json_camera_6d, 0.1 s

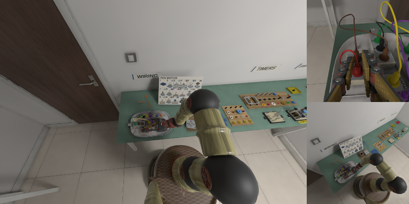R -56 233 885, -87 30 38, -5 -84 55, 17. Base. Camera 933, 0 -56 -83
{"arm": {"position": [-0.056, 0.233, 0.885], "rotation": [-0.487, -0.458, -0.744, -0.051, -0.835, 0.548], "gripper": 0.017}, "base": [0.000, 0.000, 0.000]}

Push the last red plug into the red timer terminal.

{"arm": {"position": [-0.051, 0.230, 0.885], "rotation": [-0.508, -0.431, -0.746, -0.087, -0.836, 0.542], "gripper": 0.017}, "base": [0.000, 0.000, 0.000]}
